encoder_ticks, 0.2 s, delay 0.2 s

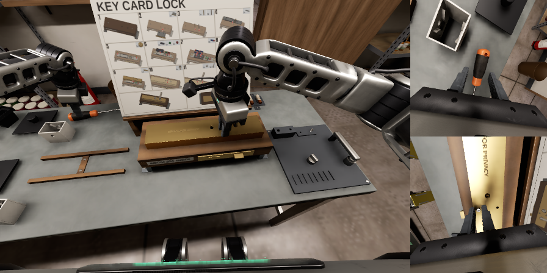R joints 73 25 -74 107 -102 102 155, 395 -59 129, 0 0 -100, 97 22 0, 15. L joints 81 43 -97 50 -106 74 121, 574 460 52, 8 31 -95, 94 29 17, 46. Torso joints 391. Base. Head -1 53. Camera 114 -2 468, 60 -1 -80, -2 -100 0
2881,2337,1202,3263,882,3206,3812,15,2973,2538,939,2623,844,2892,3423,46,391,0,0,2048,2033,2649

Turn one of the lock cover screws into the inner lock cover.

2910,2342,1168,3261,906,3179,3235,15,2973,2538,939,2623,844,2892,3423,46,391,0,0,2048,2033,2649
